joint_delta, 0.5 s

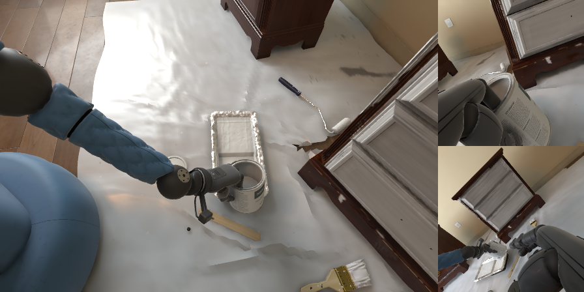R joints 52 44 -81 82 -16 39 131, 433 -79 370, -54 81 -20, 84 53 -13, 96, tips 17 -13 122, 29 106 123, 6 107 125, -18 107 121. L joints 20 19 0 58 136 33 -59, 499 517 168, 33 4 -94, -25 -96 -13, 0, tips 17 -33 123, 24 -48 124, 6 -48 122, -13 -53 121. Torso joints 8. Camera 552 329 761, -26 43 -87, 83 56 3

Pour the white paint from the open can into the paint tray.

L577512513397506473519500t504473488i498519491m500504498r500504498
